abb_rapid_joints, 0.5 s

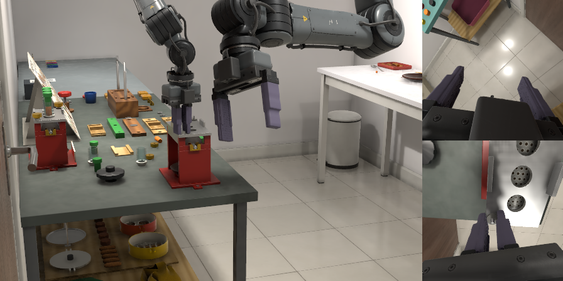R joints 58 27 -108 99 -60 -33 69, 310 -107 164, 0 0 -100, -100 2 0, 17. L joints 12 26 -1 92 2 -92 11, 527 493 327, 18 44 -88, 29 -88 -37, 94. Torso joints 707. Base. Camera 1136 1326 593, -52 -81 -27, -84 54 0
T_ROB_R: MoveAbsJ [57.8,26.5,-108.2,98.6,-60.2,-33.1,69.2], vmax, fine, tool0;
T_ROB_R: g_MoveTo 17.3;
T_ROB_L: MoveAbsJ [11.6,25.9,-0.5,91.7,1.8,-91.8,11.0], vmax, fine, tool0;
T_ROB_L: g_MoveTo 94.0;
Set_torso [707.1];
Set_base [0.0,0.0,0.0];

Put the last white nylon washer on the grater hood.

T_ROB_R: g_MoveTo 32.3;
